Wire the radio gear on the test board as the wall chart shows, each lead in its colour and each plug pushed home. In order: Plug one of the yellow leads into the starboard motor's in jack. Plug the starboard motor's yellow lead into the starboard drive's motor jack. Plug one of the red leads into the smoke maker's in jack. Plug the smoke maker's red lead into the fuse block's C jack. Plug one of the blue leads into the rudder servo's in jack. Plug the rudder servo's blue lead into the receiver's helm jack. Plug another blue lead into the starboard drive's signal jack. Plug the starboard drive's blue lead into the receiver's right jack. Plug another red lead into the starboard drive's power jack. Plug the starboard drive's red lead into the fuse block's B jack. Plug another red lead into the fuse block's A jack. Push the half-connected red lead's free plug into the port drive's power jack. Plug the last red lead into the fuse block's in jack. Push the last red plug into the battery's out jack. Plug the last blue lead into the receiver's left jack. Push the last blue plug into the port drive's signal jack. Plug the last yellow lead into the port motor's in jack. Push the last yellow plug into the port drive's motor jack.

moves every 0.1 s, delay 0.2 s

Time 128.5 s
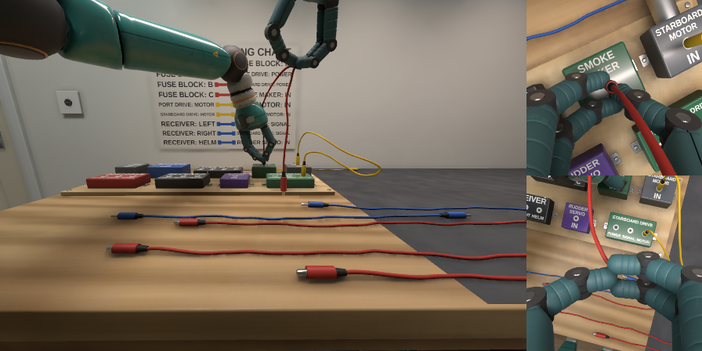C512 R513466332484591540596504528000t500494629i512503630m488504631e590430287 L497510374530591530587487453000t500506644i512488646m488501643e431462300 E500513

hold
L499508501
hold
hold
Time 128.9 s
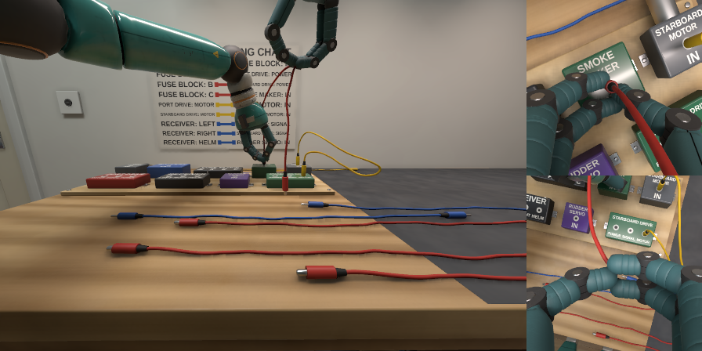C512 R513466332484590540596504528000t500494629i512503630m488504631e590430287 L497510374530591530587487453000t500506644i512488646m488501643e431462300 E500513

L500509501
hold
L500509502
L500509502
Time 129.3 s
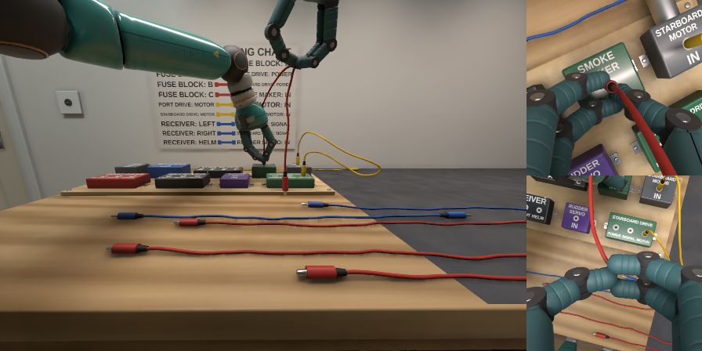C512 R513466332484590540596504528000t500494629i512503630m488504631e590430287 L497510374530591530587487453000t500506644i512488646m488501643e431462300 E500513

hold
hold
L499507500
hold
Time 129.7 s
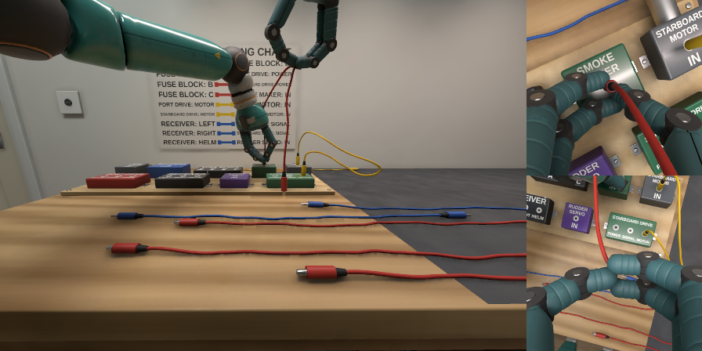C512 R513466332485591540596504528000t500494629i512503630m488504631e590430286 L497511374529591529587487453000t500506644i512488646m488501643e432462301 E500513

L499507499
Li500524488
L499506499
L499506499
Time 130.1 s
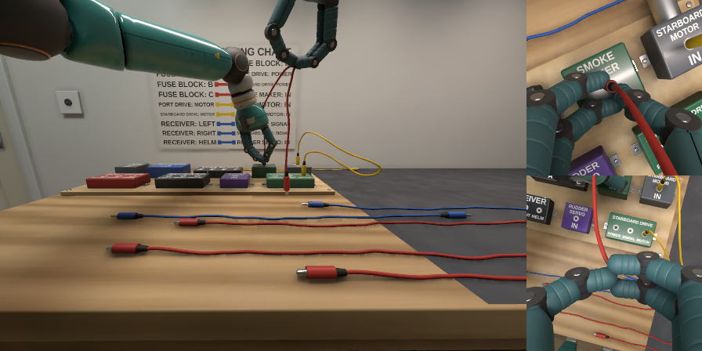C512 R513466332484591540596504528000t500494629i512503630m488504631e590430286 L497511374529591529587487453000t500506644i512488646m488501643e432462300 E500513

L499506500
hold
hold
hold
